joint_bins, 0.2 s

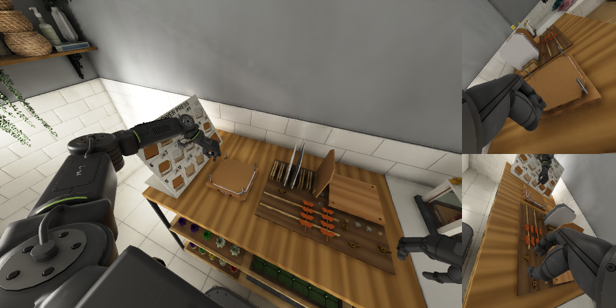R joints 118 95 -121 126 104 -55 -31, 382 -300 986, 0 0 -100, 54 84 0, 30, tips 13 18 105, 19 61 105, 5 60 106, -9 34 55, -18 33 50. L joints 71 61 -83 72 127 -62 -78, 543 324 900, 3 -10 -99, -29 95 -10, 0, tips 18 -37 67, 15 -40 104, 5 -37 63, -9 -34 55, -19 -32 50. Torso joints 726. Base. Head 26 43. Camera 128 36 1401, 66 32 -68, 44 -90 0

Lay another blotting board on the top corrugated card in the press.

128 128 128 128 128 127 128 95 128 128 128 128 128 128 128 128 128 128 128 128 128 128 128 129 125 118 123 135 134 120 0 128 128 128 128 128 128 128 128 128 128 128 128 128 128 128 127 128 128 128 128 128
